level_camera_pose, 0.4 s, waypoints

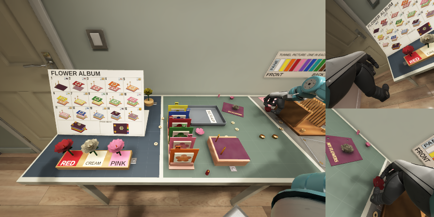R 583 419 487, -1 100 -5, 6 5 100, 19, tips 17 23 107, 17 69 108, 6 44 69. L -466 256 108, 0 100 0, 26 0 -97, 38, tips 15 -11 114, 15 -83 115, 6 -43 74. Base. Head -28 40. Camera 459, 0 64 77, 100 0 0
R646605372499600495506505600019t500500500i500500500m500500500 L384564277500600500526500403038t500500500i500500500m500500500 B500500500 E500500

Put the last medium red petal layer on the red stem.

R640603370500600495503505600016t500500499i501497499m500500501 Lm500500499
